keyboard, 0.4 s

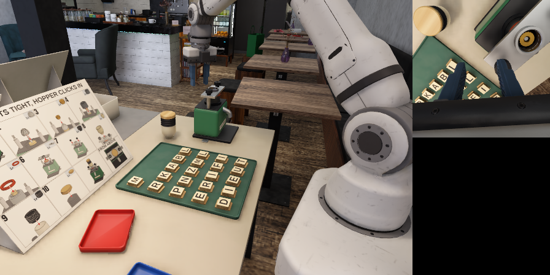R -19 269 959, -1 100 1, 88 1 47, 41. Base. Camera 500, 1 46 89, 100 -2 0

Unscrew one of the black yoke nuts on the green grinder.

> d31 f26 w1 q1
